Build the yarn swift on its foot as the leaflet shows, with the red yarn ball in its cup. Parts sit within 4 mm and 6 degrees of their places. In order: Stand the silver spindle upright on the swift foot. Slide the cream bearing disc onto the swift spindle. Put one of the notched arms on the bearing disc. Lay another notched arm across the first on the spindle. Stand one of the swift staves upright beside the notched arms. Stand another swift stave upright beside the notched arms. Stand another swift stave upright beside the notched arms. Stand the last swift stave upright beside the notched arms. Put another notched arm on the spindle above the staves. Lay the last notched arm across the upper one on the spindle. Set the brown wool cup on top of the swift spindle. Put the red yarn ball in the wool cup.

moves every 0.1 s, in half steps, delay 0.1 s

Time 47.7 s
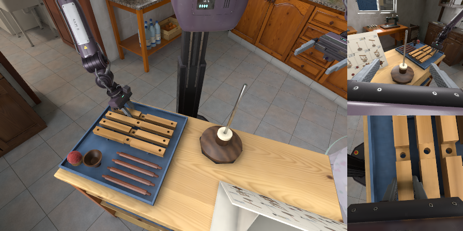C550 R453669391543589485467500406030e406540434 L616584382413526457456500590110e660534488

R500486502
R500474500
R500464500
R507450494
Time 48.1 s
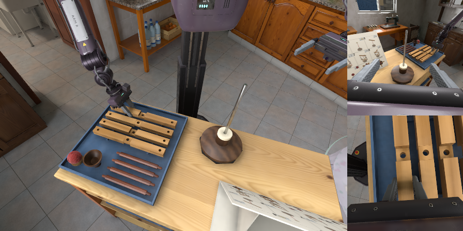C550 R453664391542589485467500406030e405537438 L616584382413526457456500590110e660534488

R516440487e500486541
R526434476e503492532
R536432466
R546430458
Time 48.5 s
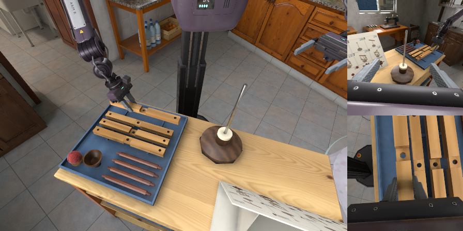C550 R457652387542589485467500406030e405535444 L616584382413526457456500590110e660534488

R553428450
R555428448
R557428449
R557428451
